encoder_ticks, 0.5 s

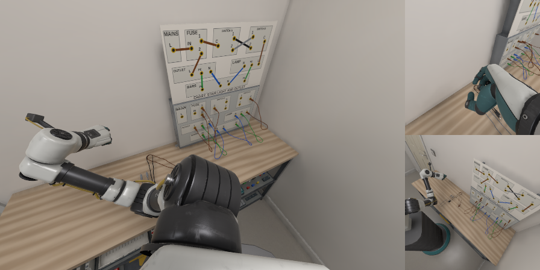R joints 30 13 104 -40 -110 98, 480 -437 349, 53 -27 -81, -40 -91 4, 11, tips 17 28 106, 17 66 108, 6 43 74, -10 40 66, -22 39 59. Torso joints 462. Base. Head -84 43. Camera 0 -87 750, 8 -73 -68, -99 -10 0
2394,2191,3226,1589,801,3167,11,17,28,106,17,66,108,6,43,74,-10,40,66,-22,39,59,462,0,0,2048,1092,2533

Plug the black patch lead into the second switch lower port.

2309,2256,3266,1719,884,3043,0,18,36,104,19,57,105,6,43,73,-10,40,65,-21,39,59,462,0,0,2048,1092,2533
